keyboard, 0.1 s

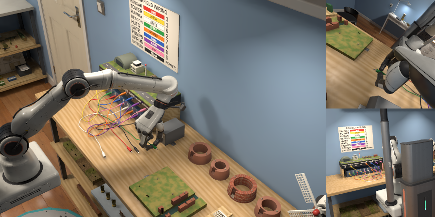R -45 1143 1272, 7 99 -10, -78 -1 -63, 0, tips 24 52 154, 26 78 156, 10 64 89, -14 61 80, -31 59 72. Base. Camera 1181, 0 59 81, 100 0 0

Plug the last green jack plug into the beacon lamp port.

> a13 r15 w5 q3
